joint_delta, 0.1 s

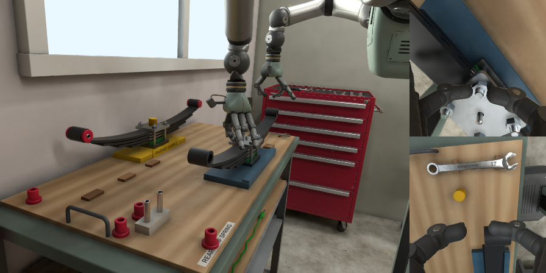R joints 117 54 -125 119 -72 7 -29, 456 -300 188, -1 -1 -100, -100 0 1, 23, tips 0 -21 128, 23 98 133, 0 20 131, -23 102 129. L joints 98 22 -118 106 -70 5 -53, 455 128 99, -9 10 -99, 71 -69 -13, 15, tips 0 19 129, 23 -85 142, 0 -13 132, -23 -82 143. Torso joints 804. Base. Camera 183 967 343, 39 -88 -26, -91 -42 5

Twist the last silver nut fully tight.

Rt500499500i500504496m500500500r500500500 L499500498499501499498509t500506501i500497498m500494500r500500500 B500500500
